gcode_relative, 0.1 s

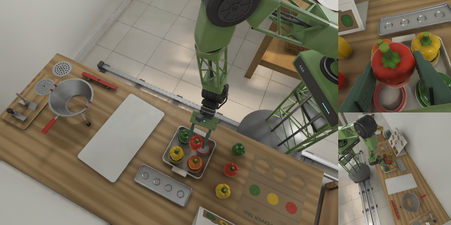R 720 128 109, 48 66 -58, 81 -59 0, 57. Base. Camera 908 403 1055, -11 -43 -90, -97 24 1

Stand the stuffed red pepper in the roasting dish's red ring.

G91 G1 X-9.2 Y-0.6 Z-1.9 A0.0 B0.0 C0.0 S54.3
